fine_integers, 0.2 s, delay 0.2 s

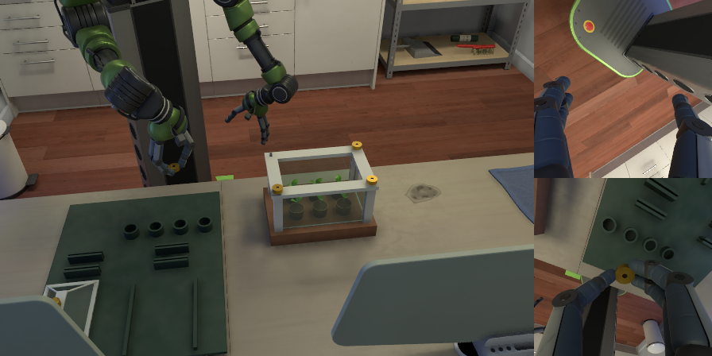R 437 -172 942, 0 -1 -100, 8 -100 1, 16, tips 0 -17 145, 12 16 146, -12 16 146. L 78 217 704, -28 -20 -94, -77 -53 34, 126, tips 0 75 145, 12 -74 147, -12 -74 147. Base. Camera 1343 -454 1640, -67 40 -63, 53 85 -3
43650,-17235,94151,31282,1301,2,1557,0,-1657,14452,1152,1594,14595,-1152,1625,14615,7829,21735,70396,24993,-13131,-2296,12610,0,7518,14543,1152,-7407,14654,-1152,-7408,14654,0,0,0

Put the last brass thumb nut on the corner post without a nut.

45769,-8548,96689,30705,6466,55,82,0,-932,14194,1152,1003,14410,-1151,1008,14423,7842,21745,70390,24998,-13132,-2288,12610,0,7520,14542,1152,-7410,14652,-1151,-7410,14652,-2,-2,1
